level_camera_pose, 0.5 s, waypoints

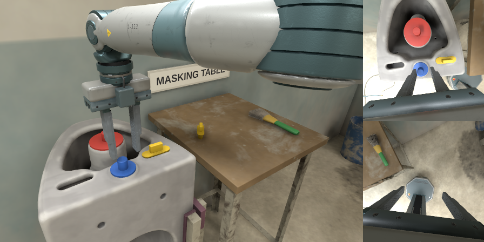R 762 153 744, 0 100 0, 100 0 3, 128. L -124 321 461, 2 100 -2, 81 0 59, 46. Base. Camera 476, 1 47 88, 100 -2 0
R690538436500600500600500503128 L469580365502600498581500559046 B500500500

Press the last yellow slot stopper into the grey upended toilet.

L487575394502600499560500580051 B500499500
